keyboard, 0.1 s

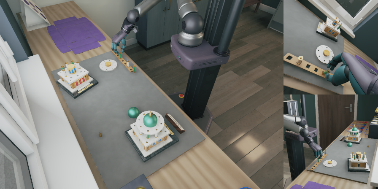R -149 725 1078, 1 100 0, -90 1 -43, 16, tips 15 31 124, 24 62 126, 6 62 125, -9 40 66, -22 39 59. Base. Camera 798, 0 73 69, 100 1 0

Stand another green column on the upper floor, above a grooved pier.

> f3 x8 thumb 0 2 0 index 0 -2 0 middle 0 -2 0
